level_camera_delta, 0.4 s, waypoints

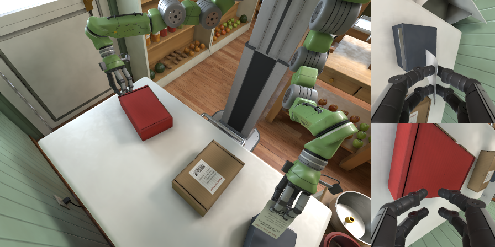R -233 605 604, 36 76 -54, 68 -61 -41, 16, tips 19 -16 147, 18 16 147, -18 16 146, -18 -16 147. L 287 558 119, -34 74 -57, -38 -67 -64, 0, tips 18 8 146, 18 -4 144, -18 -4 144, -18 8 145. Base. Camera 1623, 4 81 59, 100 -5 0

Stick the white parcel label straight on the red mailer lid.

R500499500500499501501t500500500i500500500m500500500r500500500 L469500531500500500501t500490495i500510495m500509496r500486494 B500500500
